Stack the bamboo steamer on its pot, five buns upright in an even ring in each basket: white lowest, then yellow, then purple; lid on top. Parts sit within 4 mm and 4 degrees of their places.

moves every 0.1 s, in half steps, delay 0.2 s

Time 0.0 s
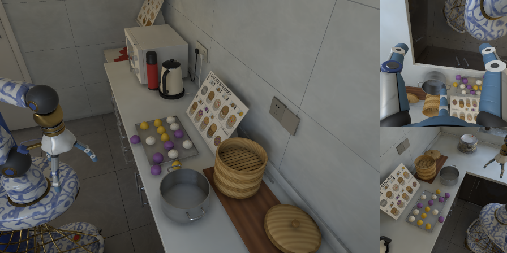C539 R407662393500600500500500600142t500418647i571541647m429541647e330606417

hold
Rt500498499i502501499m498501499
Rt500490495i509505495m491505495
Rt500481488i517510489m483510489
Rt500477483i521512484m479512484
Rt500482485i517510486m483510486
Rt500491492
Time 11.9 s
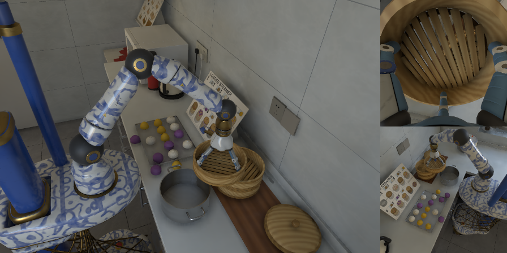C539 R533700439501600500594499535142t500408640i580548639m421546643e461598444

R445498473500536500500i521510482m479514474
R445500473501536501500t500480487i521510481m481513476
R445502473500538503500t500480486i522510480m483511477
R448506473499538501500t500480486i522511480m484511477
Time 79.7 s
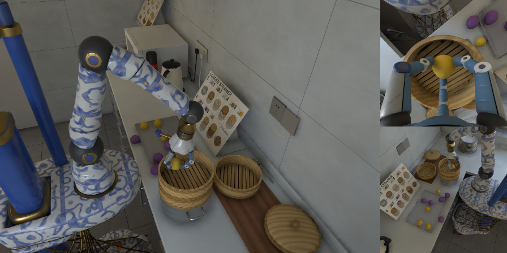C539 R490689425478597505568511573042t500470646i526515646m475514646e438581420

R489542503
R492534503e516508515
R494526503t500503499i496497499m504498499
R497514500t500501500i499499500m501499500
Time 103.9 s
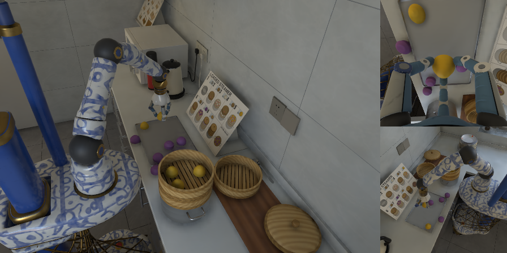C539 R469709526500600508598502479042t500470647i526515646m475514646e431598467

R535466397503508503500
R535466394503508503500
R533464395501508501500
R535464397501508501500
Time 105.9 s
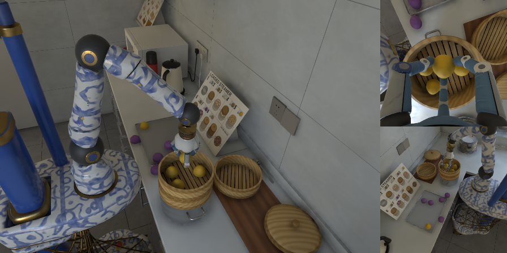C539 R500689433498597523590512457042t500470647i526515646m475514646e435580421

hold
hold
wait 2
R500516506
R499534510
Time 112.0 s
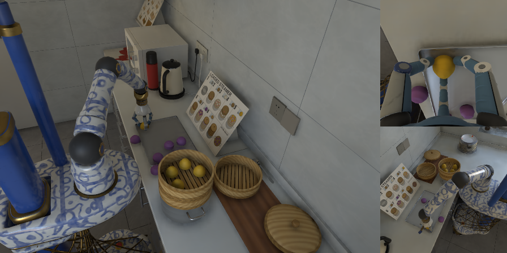C539 R440742549500600500598500481044t500471646i526515646m474515646e422626490

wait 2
R501474499
R501446496
R510422482499504499500
R518414465497508497500
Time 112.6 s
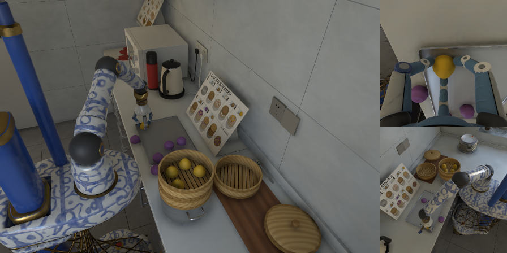C539 R440740549500600500598500481043t500471646i526515646m474515646e422625489

R529420442497510497500
R539436421496512499500
R545450409496514499500
R548456406494514497500
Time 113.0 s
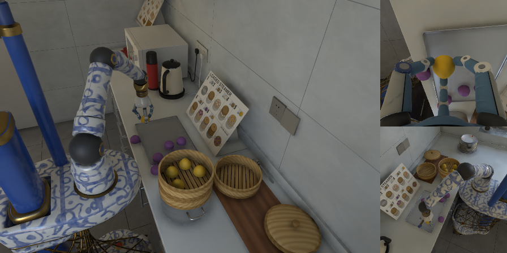C539 R444724542502600500597498477043t500471646i526515646m474515646e421611481

R546460405494514497500
R546460405496514496500
R548460404496514496500
R548460404494514497500
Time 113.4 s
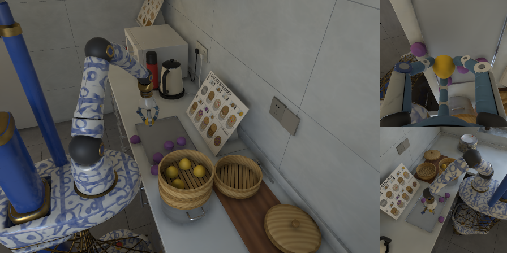C539 R453714522503600497594496467043t500471646i526515646m474515646e423599469

R546460405494512497500
R546462405496512496500
R548460404496514496500
R546460405494514497500
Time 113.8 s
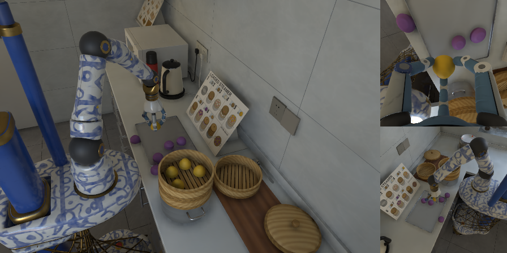C539 R463706503505600495591494459043t500471646i526515646m474515646e424589456

R546462405493514496500
R548462404494514494500
R548460404496514496500
R548460406496514496500
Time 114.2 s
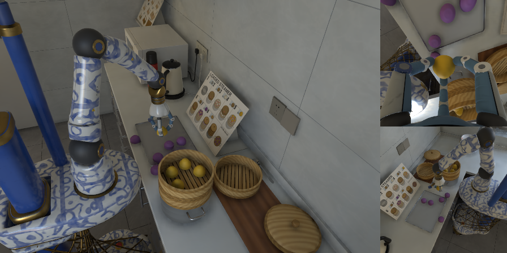C539 R473698483507599492586490450043t500471646i526515646m474515646e425583442

R548460406496512496500
R546462405496512496500i493497498m506495498
R548462404496514496500
R549462405496514496500
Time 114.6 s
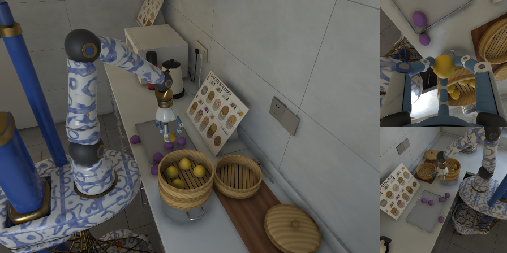C539 R483689463509599490581487443043t500471646i526515646m474515646e425579429

R550466404496514493500
R548472404496514493500
R550478401497514494500
R550488401496512496500
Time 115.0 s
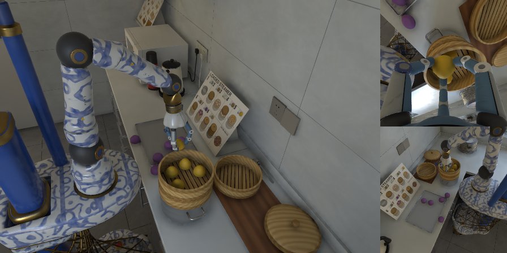C539 R493682443511599488574484435043t500471646i526515646m474514646e424578418

R549512405496512496500
R543532416496512493500
R529546445497510494500e534510548
R514548472499508496500
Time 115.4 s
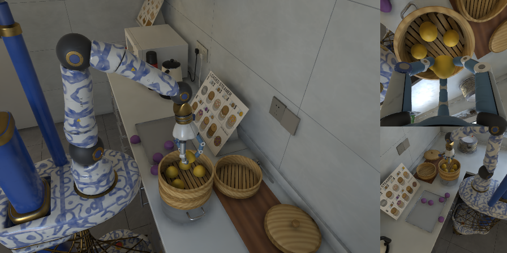C539 R504680422513598485568481429043t500471646i525515646m474514646e426578418

R506532489
R501512496497502497500
hold
hold
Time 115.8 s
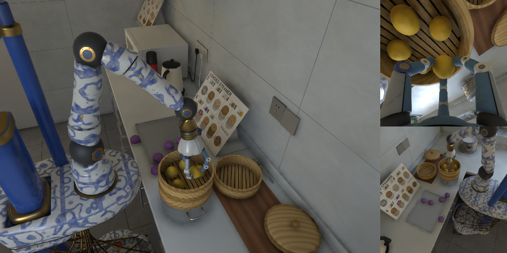C539 R508688415514598484563478425043t500471646i525515646m474514646e433580426

R506516497
R511534494
R511544494i494496499m507497498
R510544493
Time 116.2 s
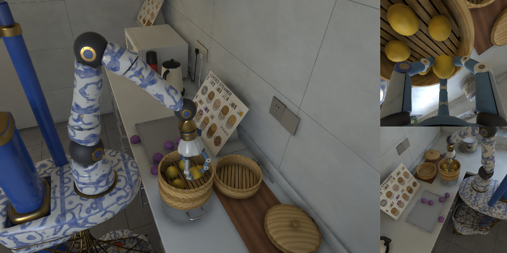C539 R508690414515597483563477425043t500471646i525515646m474514646e433581427

R506536494
R504526496t500504498i495497498m505497498
Rt500501499i498499499m501499499
R499504499t500499500i500501500m499500500
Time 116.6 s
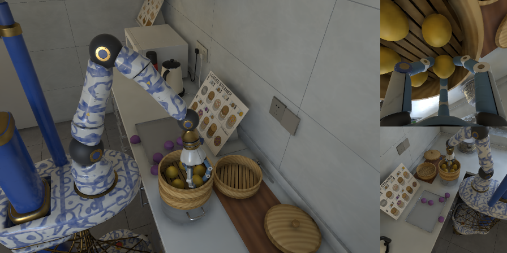C539 R510699413514597482562477425043t500471646i526515647m474515646e441584433

Rt500499500i501501500
Rt500498500i502501500m498501500
Rt500497500i502501500m498501500
Ri502501500
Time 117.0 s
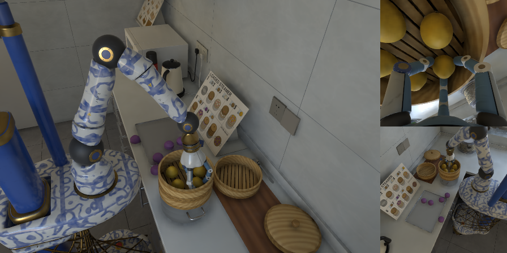C539 R510701412515597482562477425045t500470646i527516647m473515646e442584434

Rt500498500
hold
hold
R497500497
R494500494
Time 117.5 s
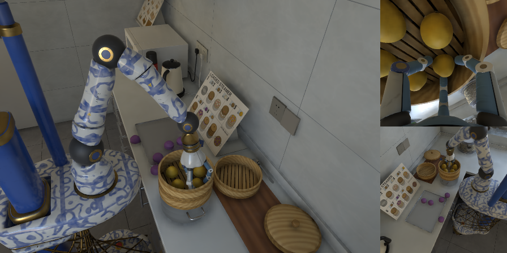C539 R510701412515597483563477425051t500466646i529517647m471516646e442584434

R491500492
R493500493
R496500496
Rt500499501
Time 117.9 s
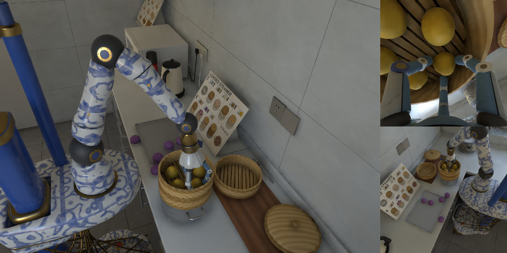C539 R509701411515597483563477425051t500467646i529517647m471516646e442584433

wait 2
R496472504
R496444510t500496500i502501499m498502500
R513432527500492503500t500492500i507504500m493504501
R540438542501486507500t500488500i511506500m488507500
